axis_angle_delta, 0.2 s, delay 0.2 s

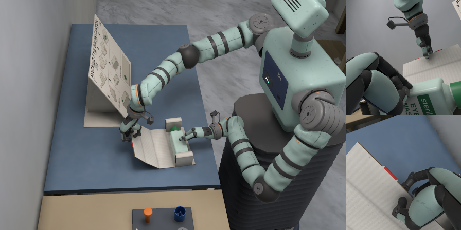R 598 -8 76, -38 0 -93, 93 -1 -38, 0, tips 16 35 86, 20 48 90, 5 38 52. L 420 8 56, 79 -15 -60, -60 -42 -68, 0, tips 17 -37 68, 14 -43 105, 5 -37 63. Base. Camera 744 925 1147, -21 -68 -71, -97 22 7

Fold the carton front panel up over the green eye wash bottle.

right position: -2.8 0.2 3.5; rotation: 0.45 0.25 0.86 0.3; thumb: 0.0 0.7 -0.2; index: -0.2 -1.1 -0.6; middle: 0.0 -0.1 0.1
left position: 0.3 0.1 -0.5; rotation: 0.18 0.96 0.23 0.5; thumb: 0.0 0.0 0.0; index: -0.4 -0.1 0.0; middle: 0.0 0.1 0.0
base: 0.0 0.0 0.0
